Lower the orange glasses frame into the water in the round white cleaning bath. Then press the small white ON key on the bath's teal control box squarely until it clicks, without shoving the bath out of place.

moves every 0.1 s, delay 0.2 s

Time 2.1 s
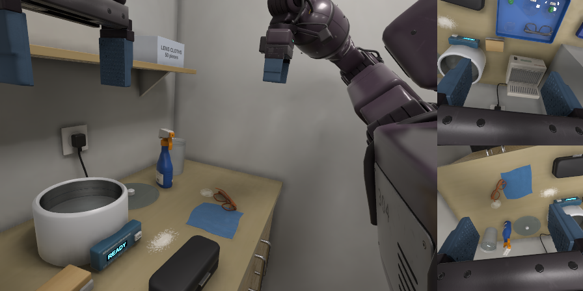C516 R534496405499600500461499408094e607484439 L462503310500600500461501408094e458474225

hold
R499504501500501500500
R499510502500503500495
R497523505500506500500
R495536508500509500494
R494548511500511500500
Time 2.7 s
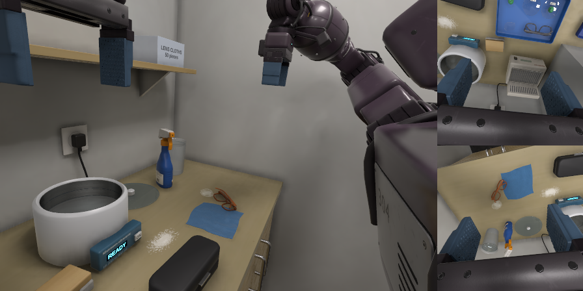C516 R534499405499600500458499409089e607484439 L462503310500600500461501408094e458474225

R493553512500513500495
R493555512500513500500
R493556512500514500496
R493556513500514500500
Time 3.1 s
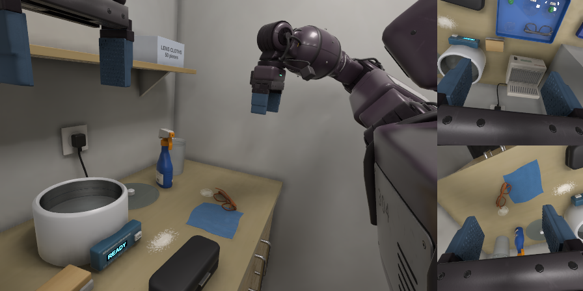C516 R531519410500600500444500417079e610489440 L462503310500600500461501408094e458474225

R492556513500514501495
R492556512500514501500
R493556512500514500496
R492556513500514500500
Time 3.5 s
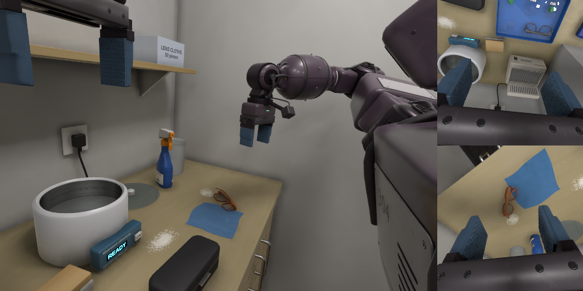C516 R527543415500600500428500430070e610491441 L462503310500600500461501408094e458474225

R491556515501514500496e479502506
R490553515501513500500e476500506
R490548515500512501500e476502506
R492538513500510501500e480504505
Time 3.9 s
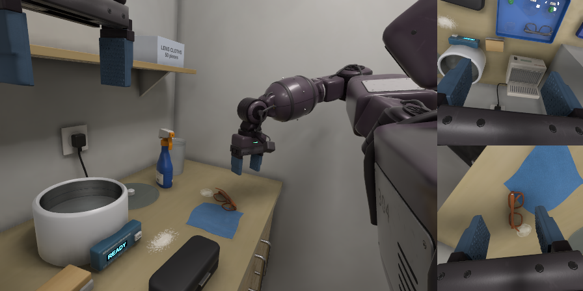C516 R523566420501600500416500446062e604493443 L462503310500600500461501408094e458474225

R495526509500507500500e484501503
R497513505501504500500e491500502
hold
hold
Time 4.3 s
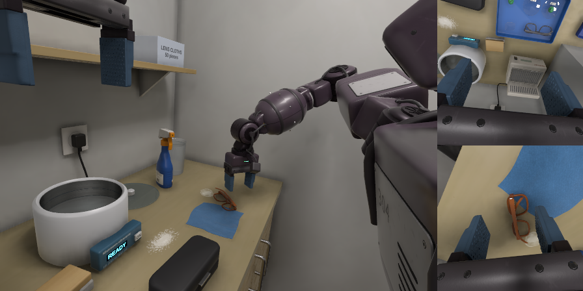C516 R520580425500600500410500457062e595493445 L462503310500600500461500408094e458474225

hold
R500501501500500500492
R497502505501500501500
R495503512504500502473
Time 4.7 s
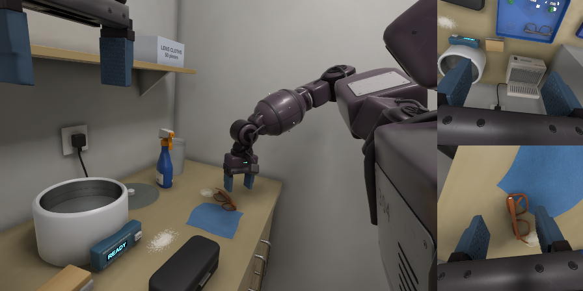C516 R520581425500600500409500458062e594494445 L462503310500600500461501408094e458474225

R490505524508500503500
R486509533511501504464
R486518532513501506500
R489526526513500506487
